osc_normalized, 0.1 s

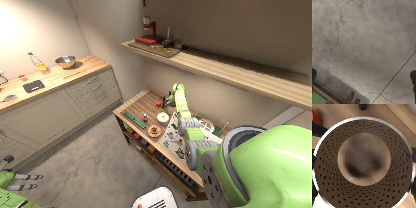R 690 -417 976, 33 -9 -94, -27 -96 0, 111, tips 19 -65 148, 18 62 147, -18 62 147, -18 -64 147. L 422 539 1076, 27 6 -96, -49 -85 -19, 126, tips 18 74 147, 18 -74 147, -18 -74 147, -18 74 147. Base. Head -21 46. Camera 111 -29 1679, 65 -25 -72, -36 -93 0

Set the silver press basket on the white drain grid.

[-0.096, -0.008, 0.091, -0.004, 0.009, -0.006, -0.52, 0.000, 0.000, 0.000, 0.000, 0.000, 0.000, 0.000, 0.000, 0.000, 0.000, 0.000, 0.000, 0.000, 0.000, 0.000, 0.000, 0.000, 0.000, -1.00, 0.000, 0.000, 0.000, 0.000, 0.000, 0.000, 0.000, 0.000, 0.000, 0.000, 0.000, 0.000, 0.000, 0.000, 0.000, 0.000, 0.000]
